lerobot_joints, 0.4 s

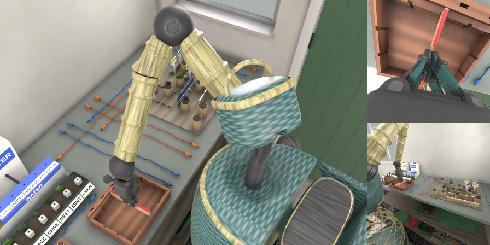R joints 135 -3 46 128 -62 -33 -93, 457 104 882, 0 -1 -100, 15 -99 1, 4. Torso joints 611. Base. Camera -104 493 2060, 41 -53 -75, -78 -62 1
{"j1.pos": 135.3, "j2.pos": -2.9, "j3.pos": 45.6, "j4.pos": 127.5, "j5.pos": -62.2, "j6.pos": -32.9, "j7.pos": -93.2, "grip.pos": 4, "t1.pos": 611.0, "forward.pos": 0.0, "left.pos": 0.0, "turn_left.pos": 0.0}

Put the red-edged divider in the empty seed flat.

{"j1.pos": 134.7, "j2.pos": -3.9, "j3.pos": 44.8, "j4.pos": 127.4, "j5.pos": -63.3, "j6.pos": -31.6, "j7.pos": -92.4, "grip.pos": 0, "t1.pos": 610.9, "forward.pos": 0.0, "left.pos": 0.0, "turn_left.pos": 0.0}
